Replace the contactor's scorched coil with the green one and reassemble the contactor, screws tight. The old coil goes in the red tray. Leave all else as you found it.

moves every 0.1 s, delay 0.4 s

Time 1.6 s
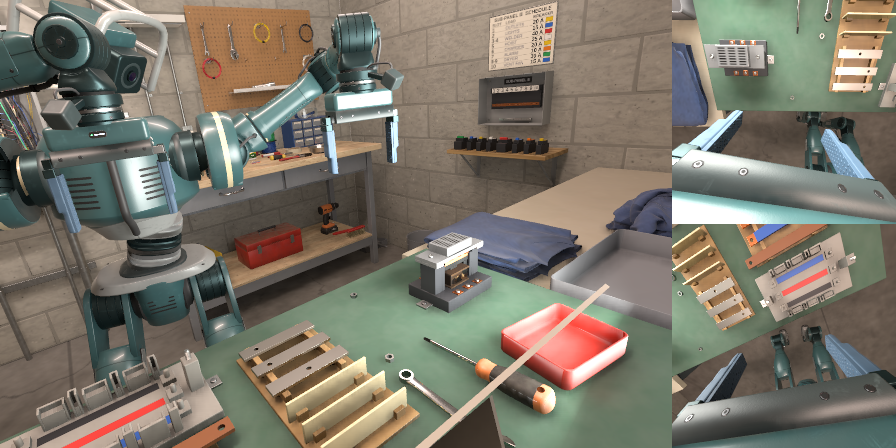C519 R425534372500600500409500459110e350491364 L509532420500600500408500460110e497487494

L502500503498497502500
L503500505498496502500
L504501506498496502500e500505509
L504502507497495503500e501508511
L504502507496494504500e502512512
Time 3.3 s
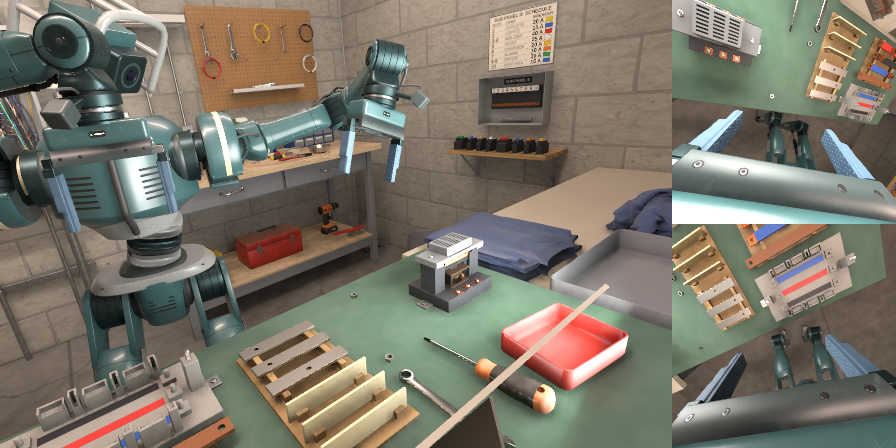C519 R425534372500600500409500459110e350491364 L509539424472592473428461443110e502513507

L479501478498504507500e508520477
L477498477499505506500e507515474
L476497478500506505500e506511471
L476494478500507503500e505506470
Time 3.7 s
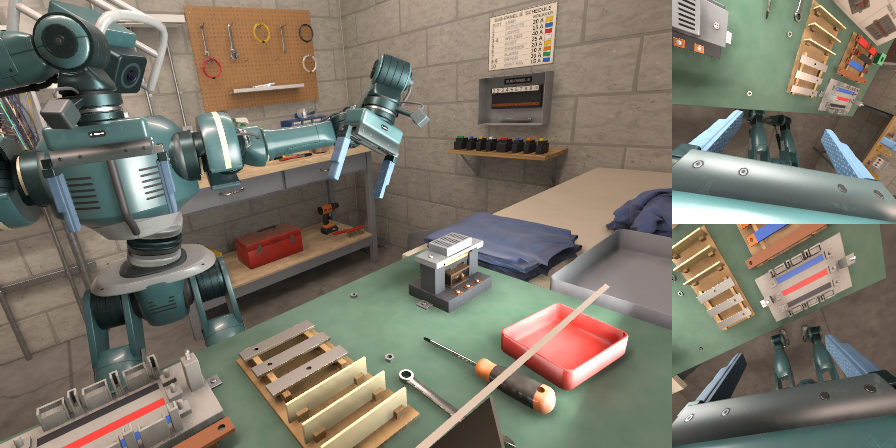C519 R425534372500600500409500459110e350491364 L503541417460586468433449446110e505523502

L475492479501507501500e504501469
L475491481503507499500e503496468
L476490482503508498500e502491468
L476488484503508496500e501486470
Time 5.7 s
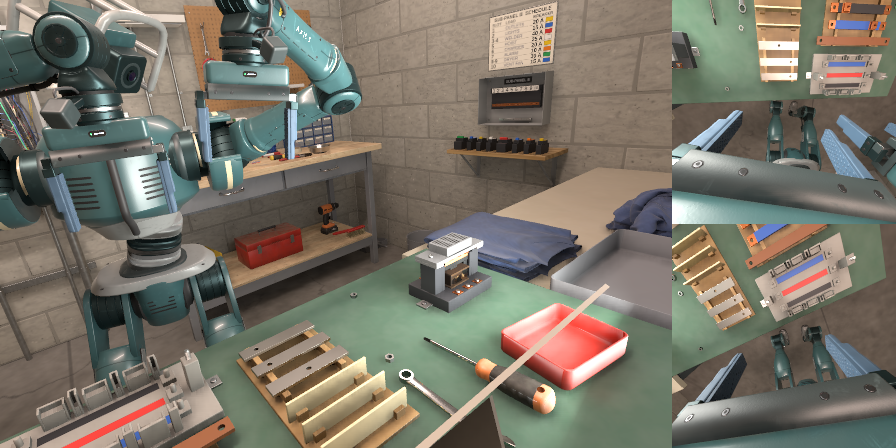C519 R425534372500600500409500459110e351491364 L465519391489599499408490462110e501497453

L500498500500499498500
L500499500500500499500
hold
hold
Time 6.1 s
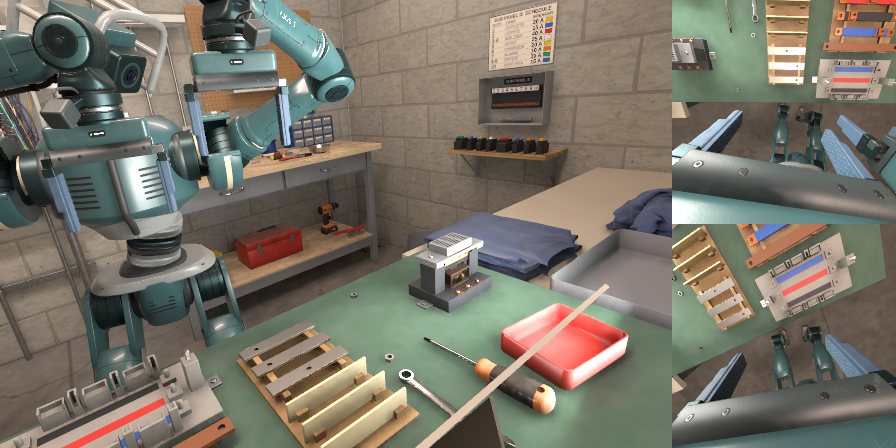C519 R425534372500600500409500459110e351491364 L464515391499600500408499460110e498490452

hold
B501501501
B504504505
B508509511
B511514518
B515519523
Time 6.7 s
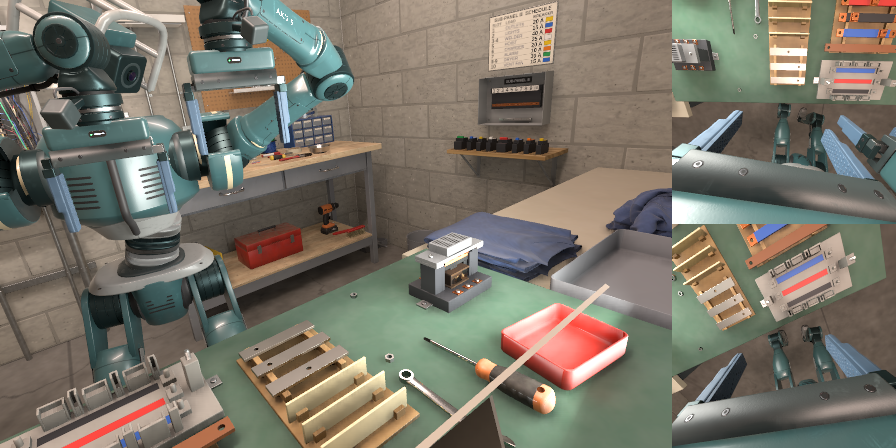C519 R425534372500600500409500459110e350491363 L464515391500600500408500460110e497490452

B519523528
B521527532
B523530536
B526533539
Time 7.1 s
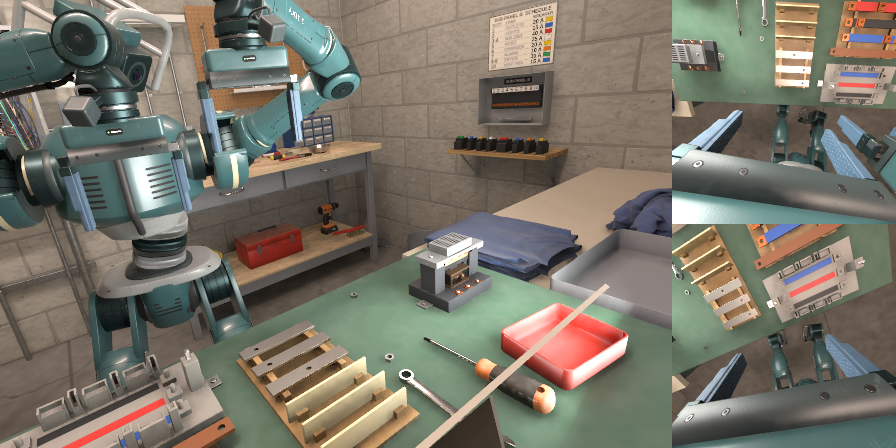C519 R434534373500600500411500455110e363491360 L473515393500600500410500456110e505490456

B527535542
B528536544
B529537545
B529537545
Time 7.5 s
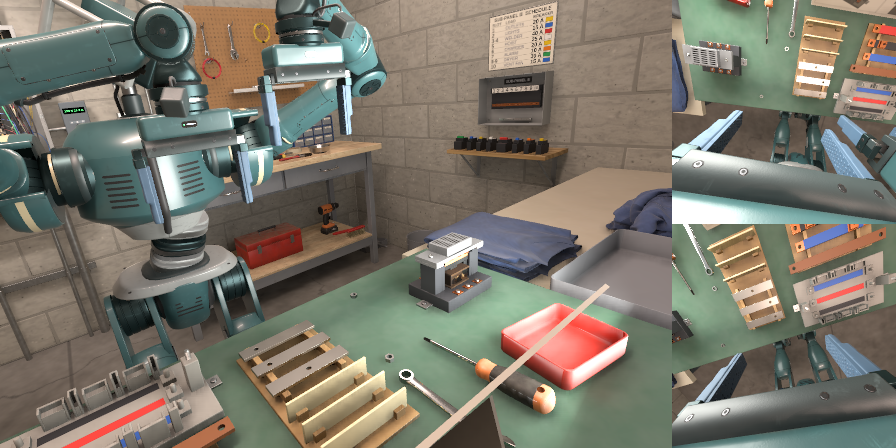C519 R459534376500600500416500446110e391491356 L495515400500600500415500447110e522490467

B529537545
B528536544
B526534541
B525532538
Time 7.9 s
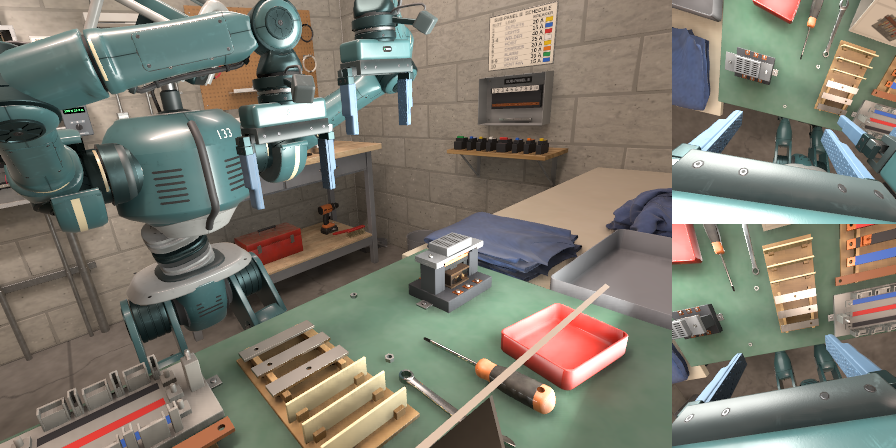C519 R491534383500600500424500435110e426491355 L523515412500600500423500436110e540490482

B523529535
B521525531
B517521527
B514517521
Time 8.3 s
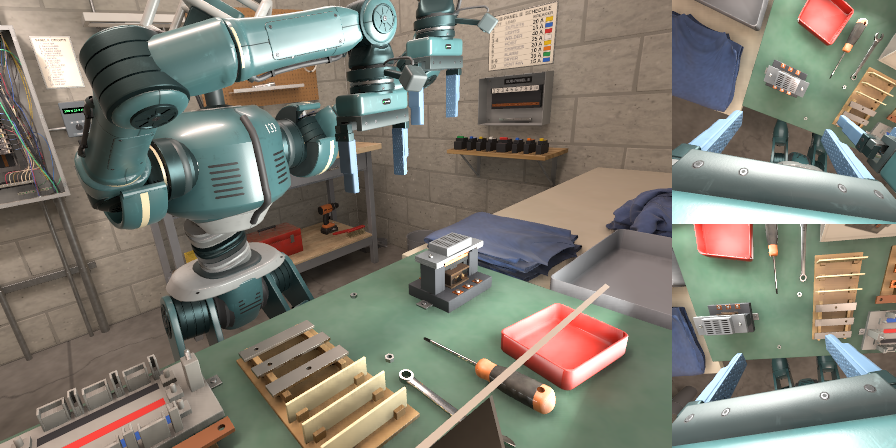C519 R520534395500600500433500426110e459491358 L548515428500600500432500426110e556490499

B510513516
B507508510
hold
hold
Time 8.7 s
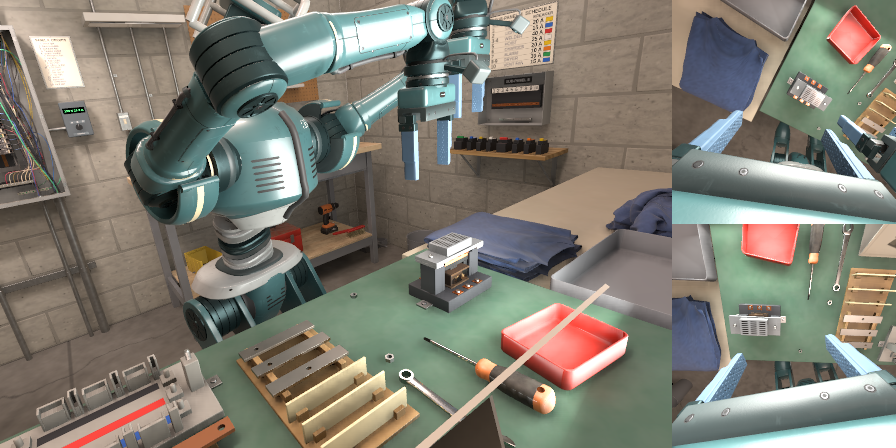C519 R539534405500600500440500420110e480491362 L564515441500600500439500420110e564490511

hold
hold
hold
hold
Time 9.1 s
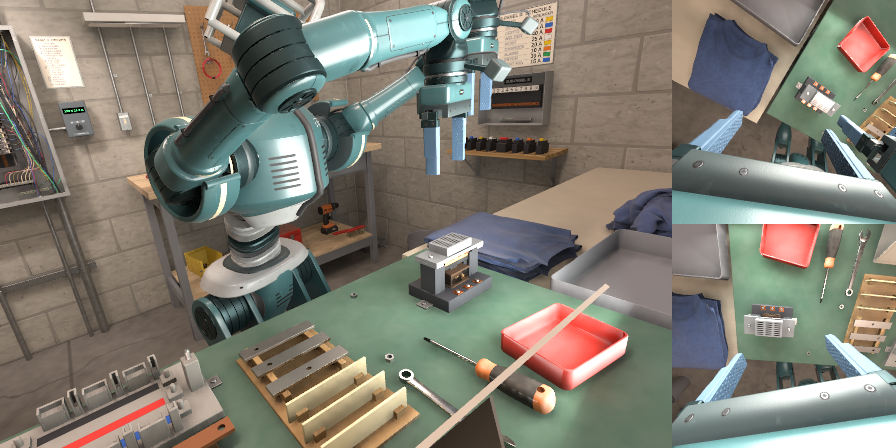C519 R544534408500600500442500418110e484491363 L568515445500600500441500419110e566490514

hold
R498507493500502500460
R497516486500504500460
R495525477500505500460
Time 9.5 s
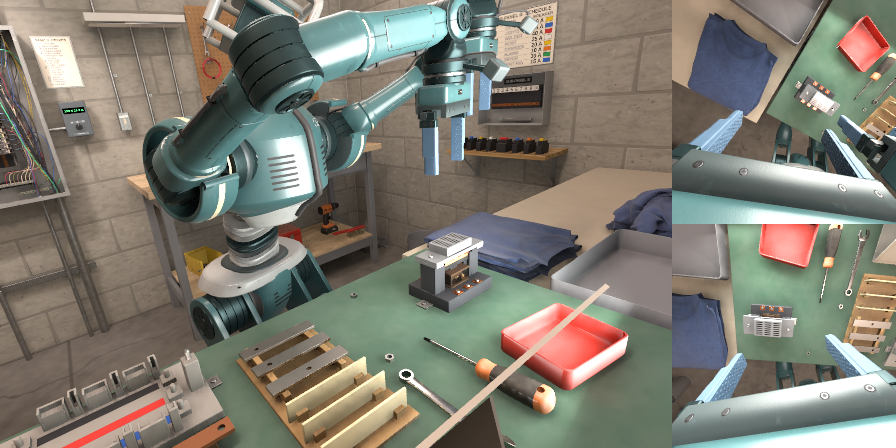C519 R544534408500600500442500418110e484491363 L568515444500600500441500419110e566490514

R493531470500507500500
R492537465500509500500
R492540463500509500460
R492541462500509500460
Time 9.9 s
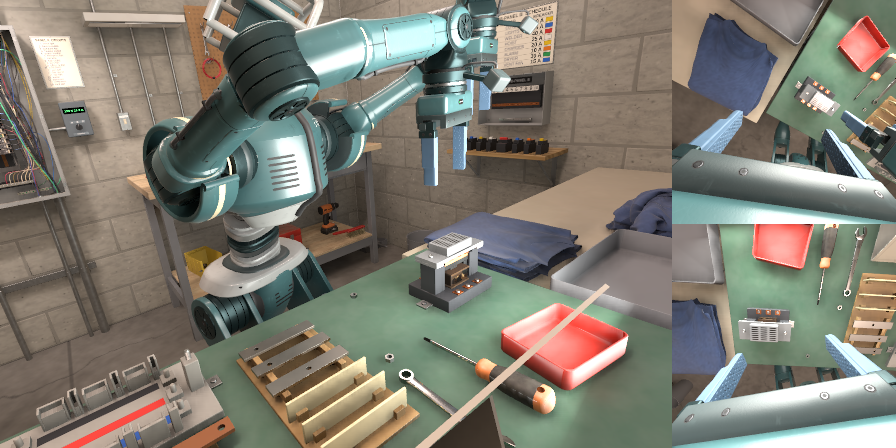C519 R543540402500600500438500421109e482494358 L568515444500600500441500419110e566490514

R491540462500509500460
R492537465500509500467e484516485
R493534468500508500500e485513488
R494527475500506500500
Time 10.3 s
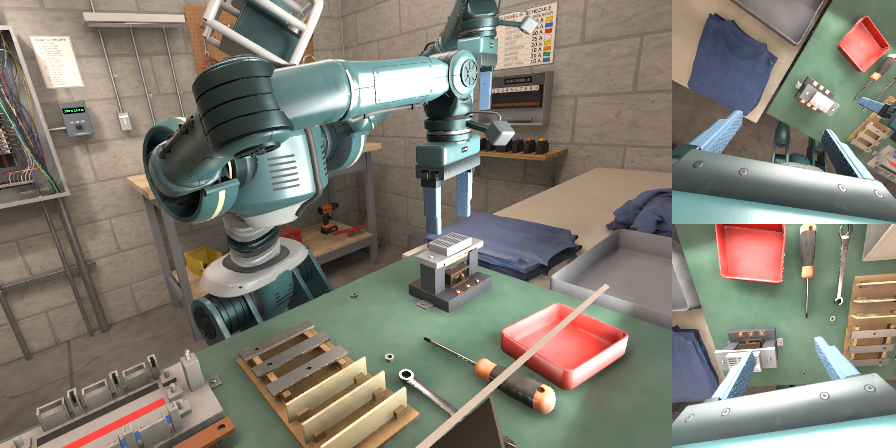C519 R539558386500600500428500431073e474504347 L568515444500600500441500419110e566490514

R496518483500504500500
R498509491
R500502497499501500500
hold
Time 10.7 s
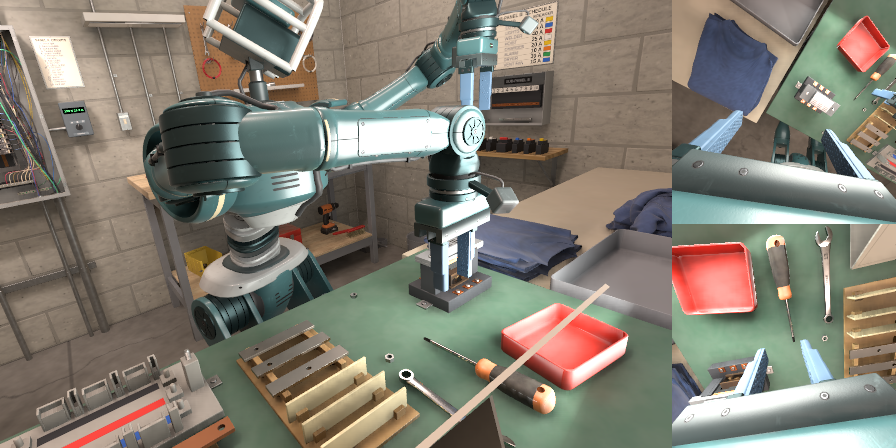C519 R536572373500600500421500439042e468509342 L568515444500600500441500419110e566490514

R500500501500500500500
R500500500
hold
hold
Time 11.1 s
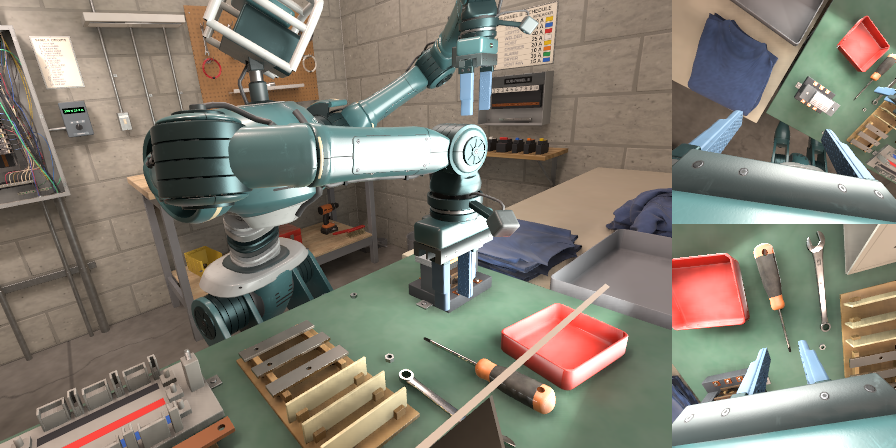C519 R536575370500600500419500441040e466511340 L568515444500600500441500419110e566490514

hold
R504511495
R507522490
R508529488500499500500
R508531489
R505529493
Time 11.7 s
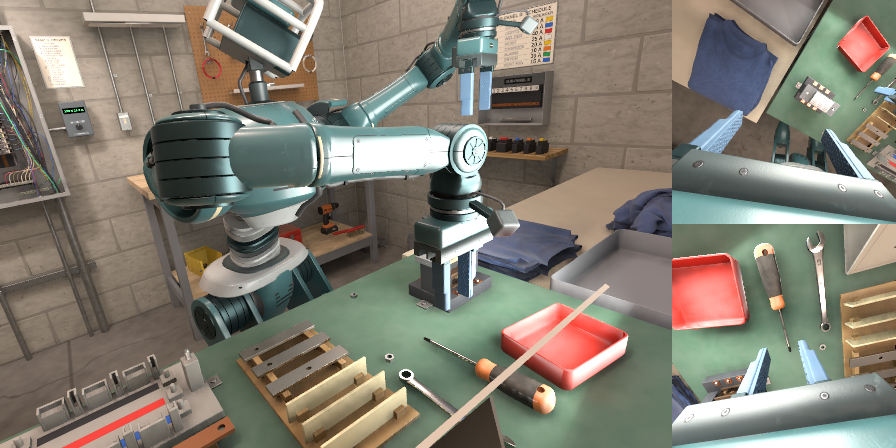C519 R536575369500600500419500441040e467512340 L568515444500600500441500419110e566490514

R503526496
R501524498
R500521499
R500512500
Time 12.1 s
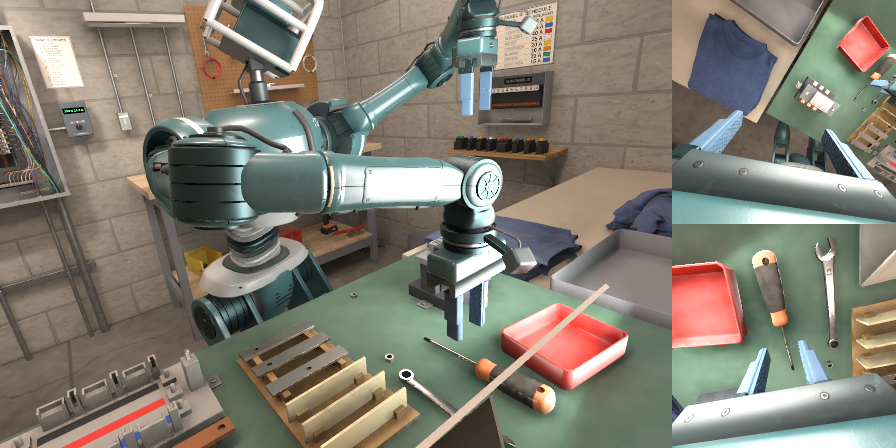C519 R539587365500600500420500441040e469518341 L568515444500600500441500419110e566490514

hold
R500500500
R500500500500500500460
hold
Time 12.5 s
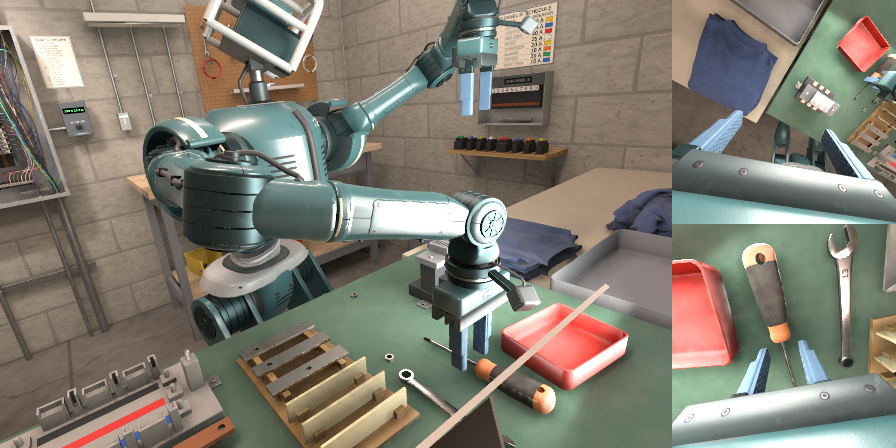C519 R540598364500600500420500441040e470524341 L568515444500600500441500419110e566490514

hold
hold
hold
hold
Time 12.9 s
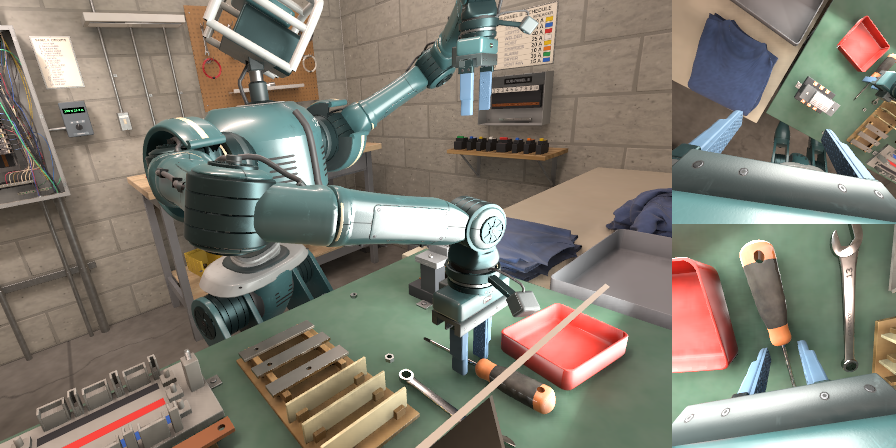C519 R540598364500600500420500441030e470524341 L568515444500600500441500419110e566490514

hold
hold
hold
hold
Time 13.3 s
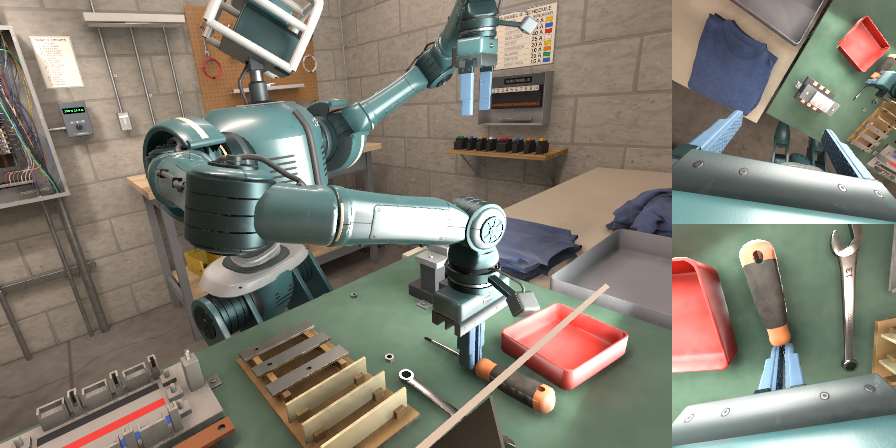C519 R540598364500600500420500441005e470524341 L568515444500600500441500419110e566490514

R500487500 L500500500500500500460
R500473500 L500500500500500500460
R500461500 L500500500500500500460
R500454500501501500500e496476500 L500500500500500500466
R499451502503508499500
R498453505505516499500
R497465508509528497500
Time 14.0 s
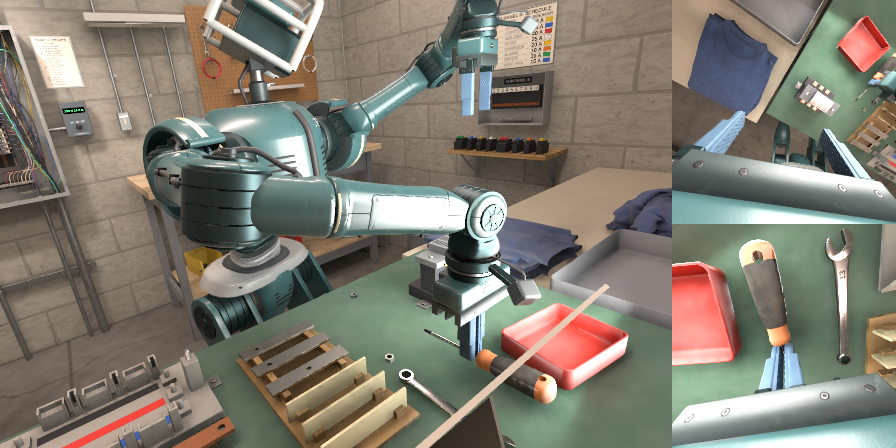C519 R540591364500600500420500441005e469519341 L568515444500600500441500419095e566490514

R497479509513539496500
R496487510516543497500
R496489511518543500500e479500492
R496490511520543502500e480500493
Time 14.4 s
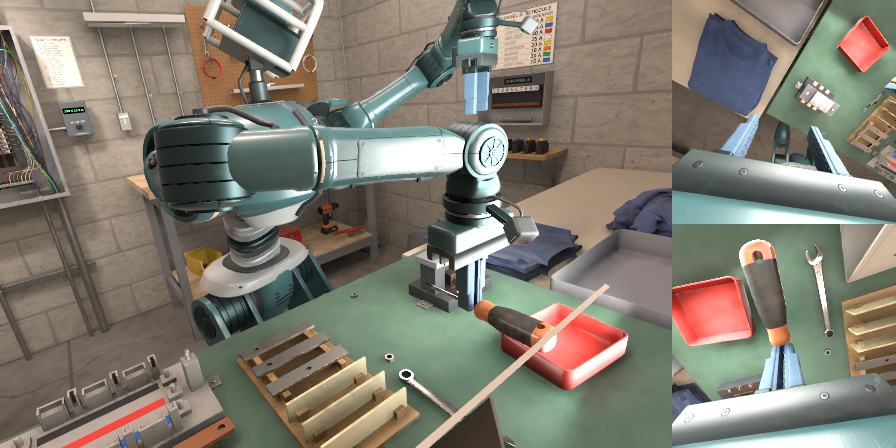C519 R540570365503600506410505456005e465511340 L568515444500600500441500419066e566490514

R496490511520543503500
R496490511522542506500
R495489511524540508500
R496490511525539510500
